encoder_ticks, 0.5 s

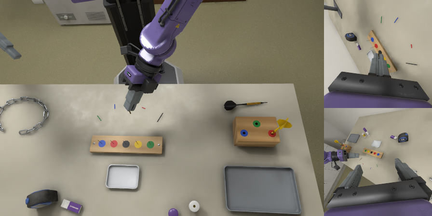R joints 139 109 59 135 79 73 -8, 439 -290 282, 59 50 -64, 42 -86 -29, 94. L joints 130 17 34 115 30 11 -8, 511 -1 122, 42 -53 -74, -29 69 -66, 2. Torso joints 756. Camera 805 107 701, -42 -2 -91, 12 99 -8
3634,3284,2723,3589,2950,2884,1958,94,3526,2237,2440,3359,2394,2177,1958,2,756

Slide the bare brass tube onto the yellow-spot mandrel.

3634,3284,2723,3589,2950,2884,1959,94,3368,2384,2559,3323,2358,2253,2037,4,756
